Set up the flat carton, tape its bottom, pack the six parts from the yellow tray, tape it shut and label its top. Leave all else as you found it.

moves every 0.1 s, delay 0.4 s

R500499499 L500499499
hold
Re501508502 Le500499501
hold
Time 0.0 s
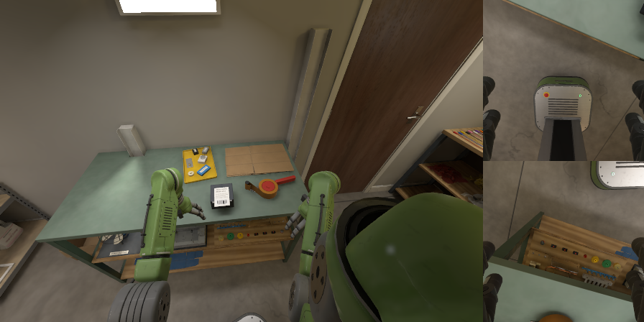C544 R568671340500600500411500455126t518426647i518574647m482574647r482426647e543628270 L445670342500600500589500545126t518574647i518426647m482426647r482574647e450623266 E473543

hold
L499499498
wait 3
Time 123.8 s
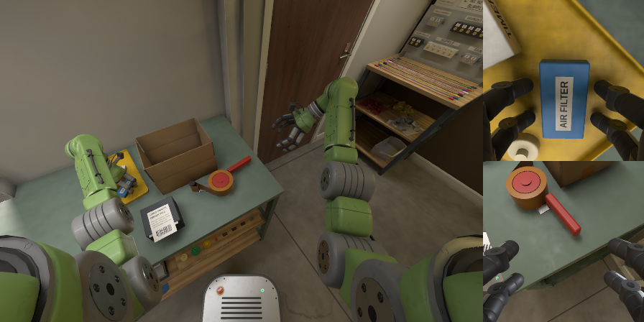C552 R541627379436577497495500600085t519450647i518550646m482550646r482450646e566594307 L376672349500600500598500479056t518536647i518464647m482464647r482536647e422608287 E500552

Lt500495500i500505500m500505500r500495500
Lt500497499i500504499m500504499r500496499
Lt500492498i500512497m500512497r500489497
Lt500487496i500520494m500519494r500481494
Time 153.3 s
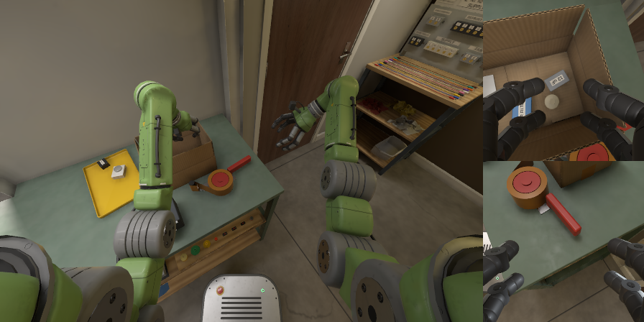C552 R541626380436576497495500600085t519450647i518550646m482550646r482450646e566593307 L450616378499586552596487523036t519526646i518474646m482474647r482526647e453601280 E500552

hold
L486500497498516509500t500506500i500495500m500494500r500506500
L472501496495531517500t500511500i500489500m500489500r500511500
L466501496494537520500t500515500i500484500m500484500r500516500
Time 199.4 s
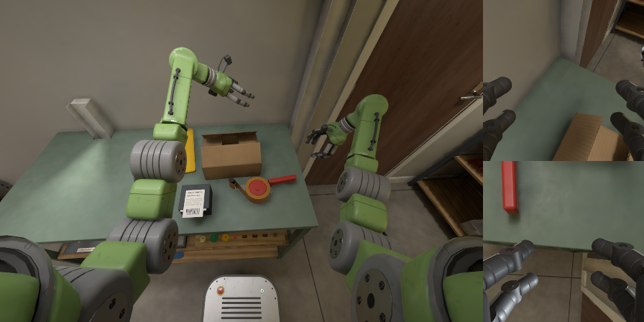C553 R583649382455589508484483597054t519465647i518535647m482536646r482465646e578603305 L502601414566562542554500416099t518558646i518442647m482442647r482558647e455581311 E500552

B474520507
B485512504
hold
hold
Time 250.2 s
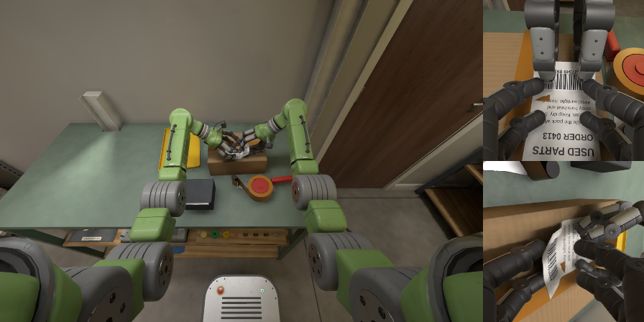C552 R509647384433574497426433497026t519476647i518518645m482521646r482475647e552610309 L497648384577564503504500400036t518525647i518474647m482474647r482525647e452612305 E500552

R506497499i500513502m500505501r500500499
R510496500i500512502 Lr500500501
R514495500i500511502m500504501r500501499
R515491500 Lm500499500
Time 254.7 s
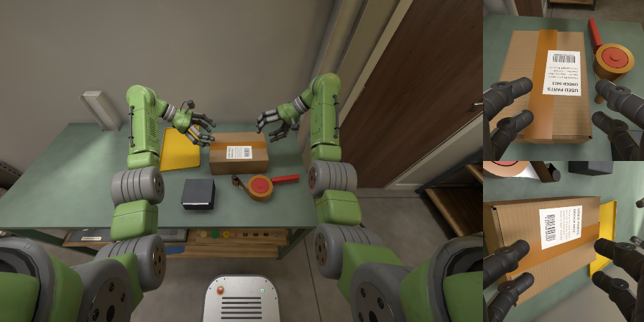C552 R530623385433574498426433497061t519461647i518538647m482537647r482461647e561600312 L469623382577564503504500400059t518538647i518462647m482461647r482538647e440599306 E500552

hold
L500500499
hold
R500499497
hold
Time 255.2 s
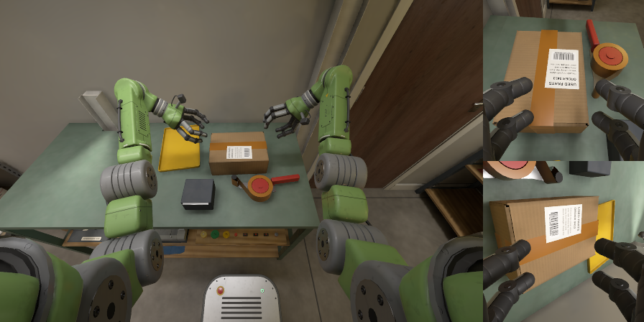C552 R534619385433574497426433497060t519461647i518538647m482537647r482461647e564594313 L465620382577564502504499400060t518538647i518462647m482461647r482538647e437593307 E500552

hold
hold
hold
hold
hold
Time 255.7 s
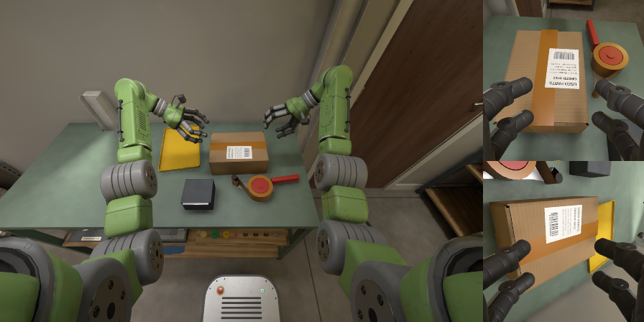C552 R534619385433574497426433497060t519461647i518538647m482537647r482461647e564594313 L465620382577564502504499400060t518538647i518462647m482461647r482538647e437593307 E500552

hold
hold
hold
hold
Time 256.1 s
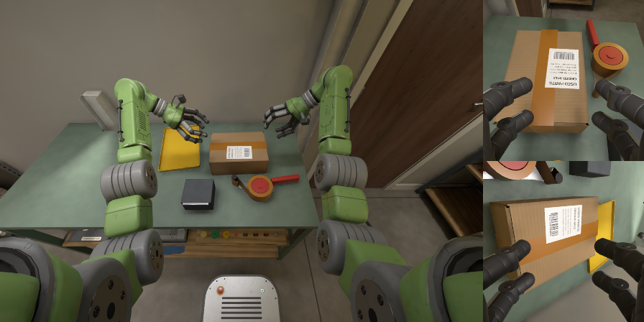C552 R534619385433574497426433497060t519461647i518538647m482537647r482461647e564594313 L465620382577564502504499400060t518538647i518462647m482461647r482538647e437593307 E500552

hold
hold
hold
hold
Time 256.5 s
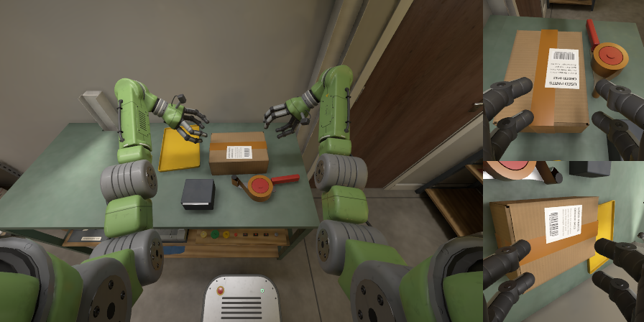C552 R534619385433574497426433497060t519461647i518538647m482537647r482461647e564594313 L465620382577564502504499400060t518538647i518462647m482461647r482538647e437593307 E500552

done
